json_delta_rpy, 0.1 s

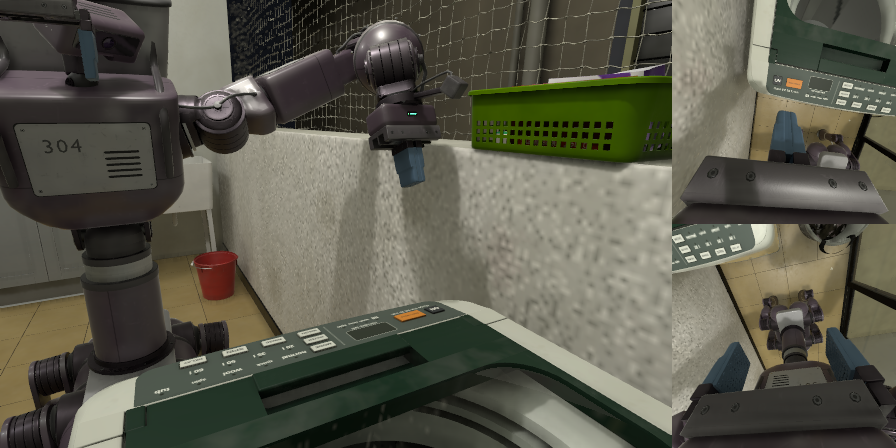R 459 -12 1220, 0 0 -100, 0 -100 0, 94. L 558 441 1078, 38 -1 -93, 1 -100 1, 0. Camera 1030 90 1163, -87 42 -26, 43 90 0

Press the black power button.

{"left": {"position": {"x": 5.5, "y": 3.1, "z": -10.9}, "rotation": {"roll": -0.3, "pitch": -0.8, "yaw": 0.6}}}
